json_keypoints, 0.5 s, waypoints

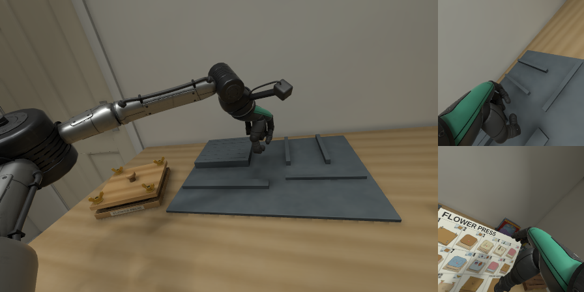R 450 -346 336, 43 0 -90, 90 -1 43, 96, tips 15 -12 123, 21 106 124, 4 106 125, -13 107 122, -28 104 102. L 635 284 85, 1 0 -100, -100 -8 -1, 13, tips 18 -27 106, 17 -67 108, 6 -43 74, -10 -40 66, -21 -39 59. Base. Head 39 11. Camera 218 54 332, 67 62 -42, 60 -78 -20
{"right": {"points": [398.8, -346.4, 445.1, 397.4, -345.8, 311.8, 502.4, -346.5, 361.2], "thumb": [15.0, -12.1, 123.1], "index": [21.1, 105.7, 124.2], "middle": [4.0, 106.3, 125.3], "ring": [-12.5, 106.7, 121.6], "little": [-28.1, 104.4, 102.2]}, "left": {"points": [634.1, 283.8, 204.6, 618.1, 282.6, 84.6, 651.4, 285.2, 84.7], "thumb": [17.7, -26.7, 106.3], "index": [17.2, -67.1, 107.8], "middle": [6.5, -43.3, 73.8], "ring": [-9.8, -40.1, 65.9], "little": [-21.1, -39.1, 59.2]}, "base": [0.0, 0.0, 0.000], "head": [0.680, 0.193]}

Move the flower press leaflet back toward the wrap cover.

{"right": {"points": [397.7, -340.9, 447.1, 396.3, -341.1, 313.8, 501.3, -341.5, 363.2], "thumb": [14.9, -12.0, 123.1]}, "left": {"points": [633.4, 288.3, 203.6, 617.7, 286.4, 83.5, 650.6, 289.0, 83.7], "thumb": [18.0, -26.9, 106.1], "index": [17.2, -66.8, 107.7], "middle": [6.5, -43.6, 73.7], "ring": [-9.9, -41.0, 64.2], "little": [-20.4, -38.3, 58.6]}, "base": [19.1, -46.4, -0.048], "head": [0.679, 0.193]}
